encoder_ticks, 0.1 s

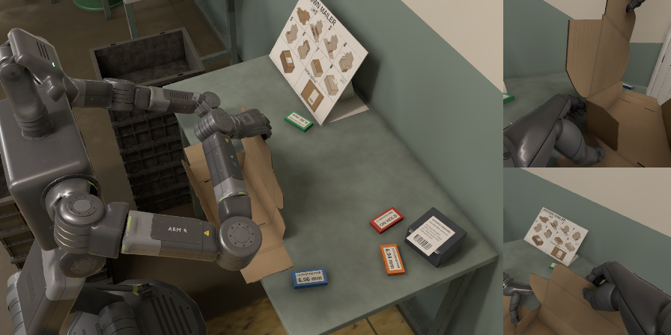R joints 72 26 -73 111 33 -74 78, 498 25 274, 18 30 -94, 97 12 22, 0, tips 16 55 120, 21 68 125, 4 65 124, -12 63 121, -27 67 109. L joints 41 30 -55 45 136 -60 -57, 503 143 25, -27 -72 -64, -78 55 -28, 72, tips 20 -4 124, 21 -90 126, 4 -90 125, -12 -91 122, -27 -91 108. Torso joints 374. Base. Camera 72 -1005 1415, 25 60 -76, 91 -41 -3
2862,2344,1214,3310,2427,1204,2941,0,16,55,120,21,68,125,4,65,124,-12,63,121,-27,67,109,2520,2390,1425,2559,3593,1365,1394,72,20,-4,124,21,-90,126,4,-90,125,-12,-91,122,-27,-91,108,374,0,0,2048

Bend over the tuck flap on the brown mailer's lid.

2858,2342,1210,3303,2431,1206,2938,0,15,65,115,21,53,121,4,59,122,-12,62,120,-27,67,109,2515,2377,1429,2537,3593,1360,1374,74,12,-2,124,21,-90,126,4,-90,125,-12,-92,122,-28,-92,108,374,0,0,2048
